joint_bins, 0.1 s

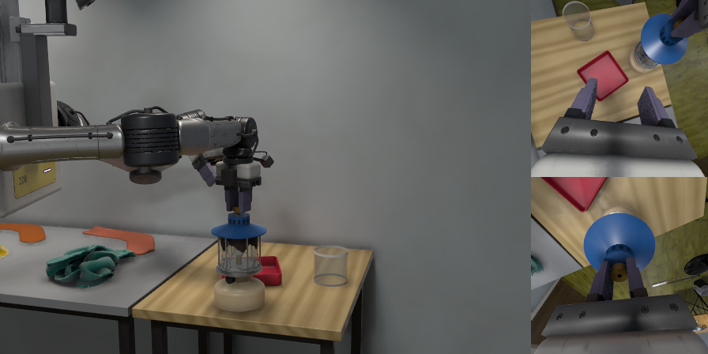R joints 93 3 -94 77 94 -87 -170, 539 78 239, 0 0 -100, 89 -46 0, 24. L joints 36 57 -25 130 -113 80 17, 472 260 275, 52 -37 -77, -58 -82 0, 65. Torso joints 335. Base. Camera 718 -1336 562, -8 98 -18, 100 8 -1

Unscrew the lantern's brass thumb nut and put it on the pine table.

128 128 128 128 128 128 128 1 123 129 127 128 124 124 127 176 135 128 128 128
